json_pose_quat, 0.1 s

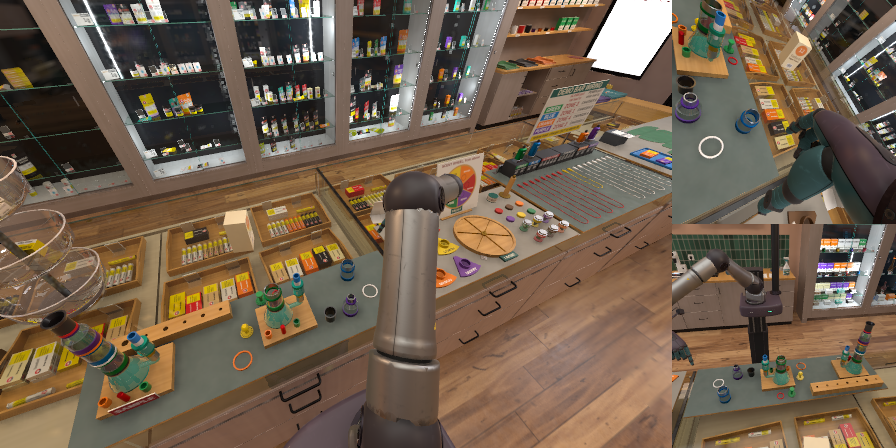R 534 -334 239, 0 2 -100, 71 71 1, 65, tips 15 -8 124, 15 101 125, 6 43 75, -10 40 66, -22 40 59. Base. Camera 19 117 866, 68 -31 -67, -41 -91 0
{"arm": {"position": [0.534, -0.334, 0.239], "rotation": [0.002, -0.383, -0.924, -0.008], "gripper": 0.065, "thumb": [0.015, -0.008, 0.124], "index": [0.015, 0.101, 0.125], "middle": [0.006, 0.043, 0.075], "ring": [-0.010, 0.040, 0.066], "little": [-0.022, 0.040, 0.059]}, "base": [0.000, 0.000, 0.000]}

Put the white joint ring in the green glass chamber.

{"arm": {"position": [0.529, -0.317, 0.209], "rotation": [0.002, -0.392, -0.920, -0.008], "gripper": 0.048, "thumb": [0.015, 0.004, 0.123], "index": [0.015, 0.089, 0.123], "ring": [-0.010, 0.040, 0.065], "little": [-0.021, 0.040, 0.059]}}
